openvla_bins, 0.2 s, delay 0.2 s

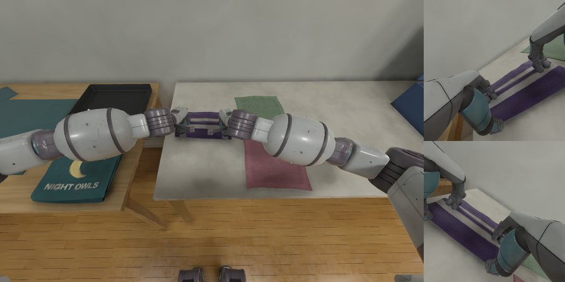R 57 -49 741, -4 47 88, -7 -88 46, 52, tips 21 22 153, 30 94 155, 6 94 155. L -129 -60 746, 4 46 89, -7 89 -45, 52, tips 21 -22 154, 30 -94 155, 6 -94 155. Base. Head 0 54. Camera 623, 0 -58 -81

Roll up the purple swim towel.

128 132 134 128 128 128 110 128 128 128 128 128 128 128 128 128 128 133 134 128 128 128 111 128 128 128 128 128 128 128 128 128 128 128 128 128 128
